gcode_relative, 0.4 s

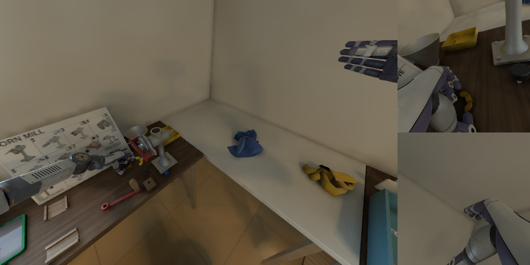R 483 -368 572, 64 77 -2, 77 -64 -4, 96, tips 15 -12 123, 21 106 124, 4 106 125, -13 107 122, -28 104 102. L 590 371 3, 4 -38 -93, -91 37 -18, 30, tips 16 -16 107, 16 -78 108, 6 -43 74, -10 -40 66, -21 -39 60. Head -2 40. Camera 134 -3 621, 77 -2 -64, -3 -100 0

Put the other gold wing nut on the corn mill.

T2 G91 G1 X0.0 Y-0.1 Z0.0 A0.0 B0.0 C0.0 S20.8
T2 M100 (thumb) 1.9 -6.1 -0.3
T2 M100 (index) 0.3 7.5 -0.2
